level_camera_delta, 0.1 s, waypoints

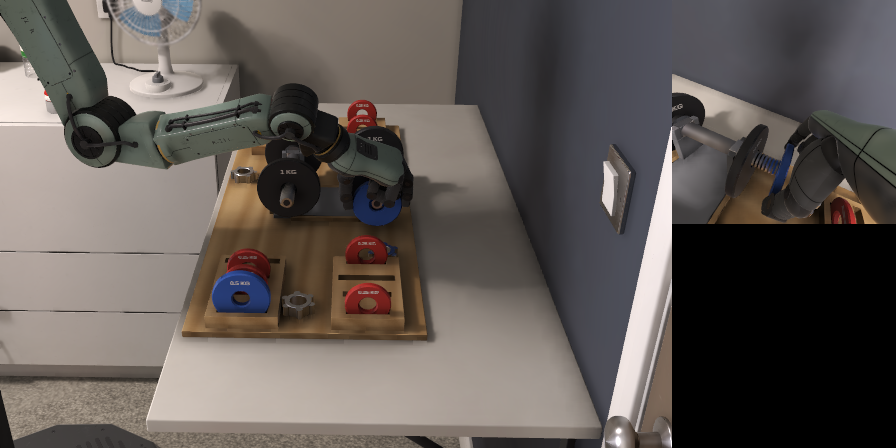R 76 645 1266, 7 93 35, 100 -7 -2, 54, tips 19 6 149, 18 104 150, 8 54 76, -14 51 67. Base. Camera 738, 0 48 88, 100 -1 0

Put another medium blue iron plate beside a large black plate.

R499498506500500500485t502531498i504468496m500499501r500500500 B500500500
